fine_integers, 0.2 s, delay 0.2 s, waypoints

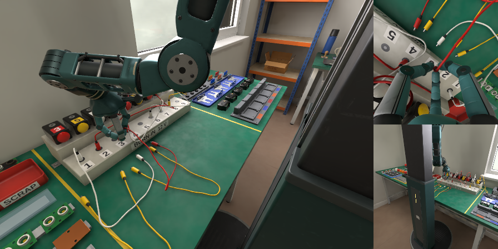R 377 86 97, -7 -6 -100, -19 98 -5, 10, tips 0 -13 152, 12 7 152, -12 7 152. Base. Camera -44 304 442, 48 -66 -58, -80 -59 2
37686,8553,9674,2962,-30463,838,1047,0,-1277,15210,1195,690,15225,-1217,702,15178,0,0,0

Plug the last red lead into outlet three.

41513,7397,8793,2968,-30462,844,0,0,-984,15077,695,390,14992,-857,505,15002,-62,0,2
